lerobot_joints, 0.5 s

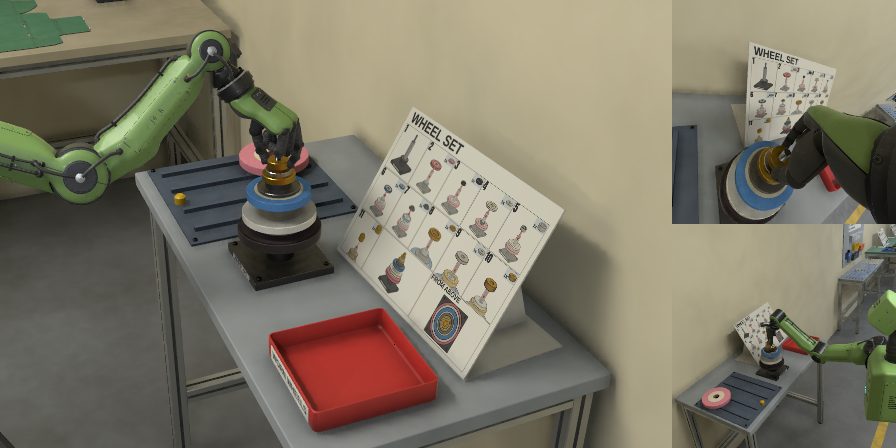R joints 55 35 75 -102 42, 615 -500 203, 9 4 -99, 44 -90 0, 17, tips 15 24 124, 15 69 125, 7 43 64, -10 42 57. Torso joints 628. Base. Camera -338 -1612 930, 61 62 -50, 72 -70 2
{"j1.pos": 54.7, "j2.pos": 34.6, "j3.pos": 74.9, "j4.pos": -101.8, "j5.pos": 42.3, "grip.pos": 18, "thumb_x.pos": 14.7, "thumb_y.pos": 23.8, "thumb_z.pos": 124.0, "index_x.pos": 15.3, "index_y.pos": 68.9, "index_z.pos": 125.0, "middle_x.pos": 6.6, "middle_y.pos": 43.4, "middle_z.pos": 63.8, "ring_x.pos": -10.4, "ring_y.pos": 42.1, "ring_z.pos": 56.6, "t1.pos": 628.1, "forward.pos": 0.0, "left.pos": 0.0, "turn_left.pos": 0.0}

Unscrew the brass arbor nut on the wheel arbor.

{"j1.pos": 56.8, "j2.pos": 33.3, "j3.pos": 72.0, "j4.pos": -99.3, "j5.pos": 17.8, "grip.pos": 3, "thumb_x.pos": 20.2, "thumb_y.pos": 68.4, "thumb_z.pos": 103.2, "index_x.pos": 23.3, "index_y.pos": 25.1, "index_z.pos": 101.3, "middle_x.pos": 6.6, "middle_y.pos": 44.4, "middle_z.pos": 63.0, "ring_x.pos": -10.4, "ring_y.pos": 43.1, "ring_z.pos": 55.7, "t1.pos": 628.1, "forward.pos": 0.3, "left.pos": 0.0, "turn_left.pos": 0.0}
